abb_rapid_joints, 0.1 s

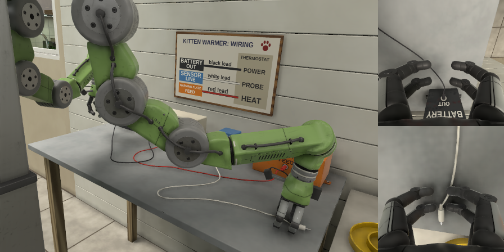R joints 51 9 34 56 132 137 65, 372 -531 3, -3 15 -99, 98 21 0, 21, tips 18 -20 130, 18 18 130, -18 18 130, -18 -17 130. L joints 23 -10 62 62 64 -152 -53, 471 359 103, 1 0 -100, 7 100 0, 34, tips 18 25 130, 18 -25 131, -18 -25 131, -18 25 131. Torso joints 734. Base. Camera -308 -681 466, 78 55 -30, 58 -81 5
T_ROB_R: MoveAbsJ [51.2,9.4,34.0,56.2,132.1,137.4,65.4], vmax, fine, tool0;
T_ROB_R: g_MoveTo 21.2;
T_ROB_R: Set_thumb [18.4,-19.7,130.4];
T_ROB_R: Set_index [18.4,17.6,130.5];
T_ROB_R: Set_middle [-18.4,17.5,130.4];
T_ROB_R: Set_ring [-18.4,-17.2,130.3];
T_ROB_L: MoveAbsJ [22.9,-9.5,62.0,62.2,63.6,-151.6,-53.3], vmax, fine, tool0;
T_ROB_L: g_MoveTo 34.2;
T_ROB_L: Set_thumb [18.4,25.2,130.3];
T_ROB_L: Set_index [18.4,-25.0,130.5];
T_ROB_L: Set_middle [-18.4,-25.4,130.6];
T_ROB_L: Set_ring [-18.4,25.2,130.8];
Set_torso [733.5];
Set_base [0.0,0.0,0.0];

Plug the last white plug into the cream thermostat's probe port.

T_ROB_R: MoveAbsJ [51.2,9.6,32.9,56.7,133.3,135.6,66.5], vmax, fine, tool0;
T_ROB_R: g_MoveTo 18.0;
T_ROB_R: Set_thumb [18.4,-17.8,129.3];
T_ROB_R: Set_index [18.4,13.5,128.9];
T_ROB_R: Set_middle [-18.4,14.2,128.8];
T_ROB_R: Set_ring [-18.4,-13.8,128.7];
T_ROB_L: g_MoveTo 34.0;
T_ROB_L: Set_index [18.4,-24.7,131.1];
T_ROB_L: Set_middle [-18.4,-26.0,130.9];
T_ROB_L: Set_ring [-18.4,24.9,130.7];
